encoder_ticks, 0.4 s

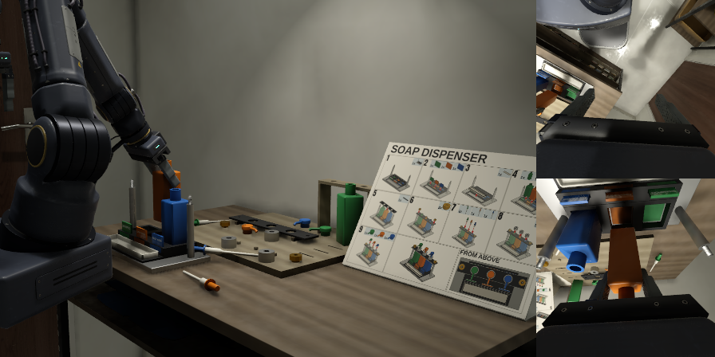R joints -65 46 -54 118 -32 17 78, 483 -135 949, 51 -26 -82, 46 89 0, 49. L joints -25 -8 -8 110 -20 84 20, 311 232 1123, 0 0 -100, 0 100 0, 110. Torso joints 519. Base. Camera -790 -903 1192, 92 37 -16, 37 -93 0
1303,2574,1435,3387,1687,2239,2937,49,1767,1958,1952,3297,1815,3009,2271,110,519,0,0,2048

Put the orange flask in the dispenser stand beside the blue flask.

1261,2618,1426,3419,1710,2216,2984,45,1767,1958,1952,3297,1815,3008,2271,110,519,0,0,2048
